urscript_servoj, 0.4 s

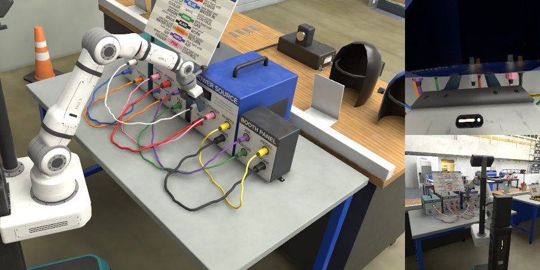R joints -19 27 95 1 37 -3, 659 204 141, 35 13 -93, 35 -94 0, 53. Torso joints 459. Base. Camera 35 -1289 1162, 33 74 -59, 93 -36 7
servoj([-0.3246, 0.4688, 1.6517, 0.0170, 0.6389, -0.0467])
rq_move(133)
set_torso([0.459])
set_base([0.000, 0.000, 0.0000])

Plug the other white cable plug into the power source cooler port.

servoj([-0.3255, 0.4680, 1.6531, 0.0144, 0.6380, -0.0408])
rq_move(106)
set_base([0.000, 0.000, 0.0001])
